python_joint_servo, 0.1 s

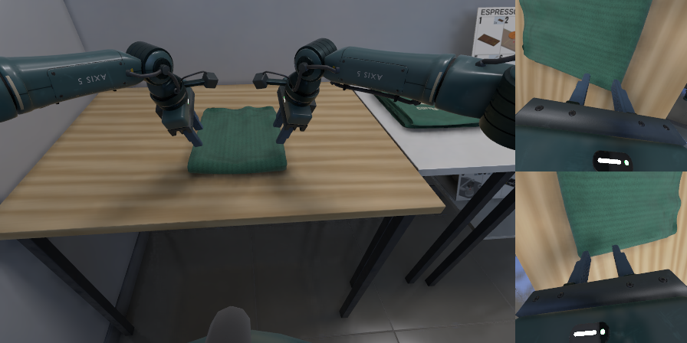R joints 96 24 -101 67 -86 62 -51, 644 -110 113, 33 21 -92, 94 3 34, 40. L joints 99 20 -107 63 -79 59 -51, 649 93 113, 32 -22 -92, -95 1 -33, 40. Torso joints 348. Base. Head -5 42. Camera 114 -7 463, 74 -7 -67, -9 -100 0
right.servo_j([1.675, 0.425, -1.755, 1.170, -1.495, 1.084, -0.884])
right.gripper.move(0.040)
left.servo_j([1.726, 0.355, -1.860, 1.106, -1.383, 1.035, -0.884])
left.gripper.move(0.040)
torso.move(0.348)
base.move(0.000, 0.000, 0.000)
head.move(-0.089, 0.733)

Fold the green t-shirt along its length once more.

right.servo_j([1.655, 0.395, -1.746, 1.112, -1.447, 1.138, -0.921])
right.gripper.move(0.052)
left.servo_j([1.702, 0.330, -1.849, 1.045, -1.336, 1.097, -0.928])
left.gripper.move(0.051)
base.move(-0.001, 0.000, 0.000)
